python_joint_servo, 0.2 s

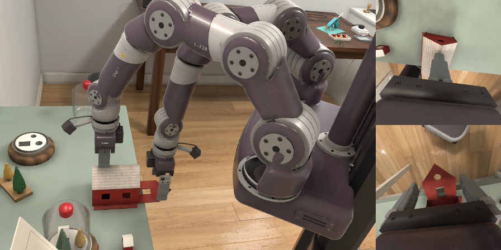R joints -39 49 36 85 0 10 5, 344 42 35, 0 0 -100, -56 83 0, 94. L joints -8 38 36 78 0 28 -139, 476 132 124, 0 0 -100, 56 -83 1, 0. Torso joints 810. Base. Camera 77 770 800, 23 -79 -57, -92 -37 15
right.servo_j([-0.683, 0.849, 0.626, 1.484, 0.001, 0.178, 0.085])
right.gripper.move(0.094)
left.servo_j([-0.135, 0.658, 0.627, 1.364, 0.007, 0.486, -2.424])
left.gripper.move(0.000)
torso.move(0.810)
base.move(0.000, 0.000, 0.000)

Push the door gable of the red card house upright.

right.servo_j([-0.683, 0.847, 0.627, 1.485, 0.003, 0.174, 0.083])
left.servo_j([-0.135, 0.664, 0.628, 1.360, 0.005, 0.483, -2.422])
